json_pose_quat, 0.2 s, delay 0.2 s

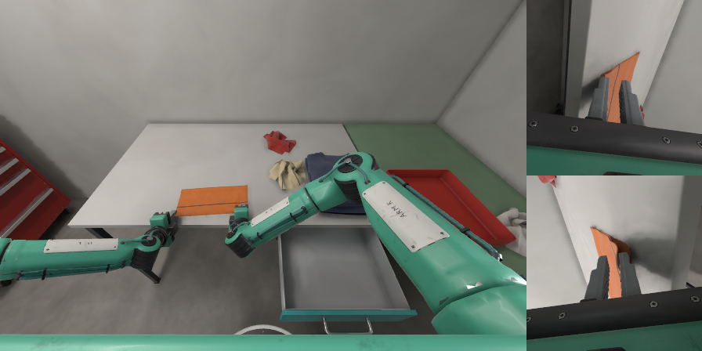R 589 81 826, 89 6 -45, -45 -3 -89, 14. L 556 350 826, 89 4 -46, 46 4 89, 14. Base. Head 0 45. Camera 137 3 1470, 70 0 -71, 0 -100 0
{"right": {"position": [0.589, 0.081, 0.826], "rotation": [0.383, -0.621, 0.582, -0.359], "gripper": 0.014}, "left": {"position": [0.556, 0.350, 0.826], "rotation": [0.361, 0.585, 0.624, 0.372], "gripper": 0.014}, "base": [0.000, 0.000, 0.000], "head": [0.001, 0.785]}

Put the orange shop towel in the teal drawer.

{"right": {"position": [0.551, 0.079, 0.847], "gripper": 0.020}, "left": {"position": [0.518, 0.348, 0.848], "gripper": 0.020}, "head": [0.001, 0.786]}
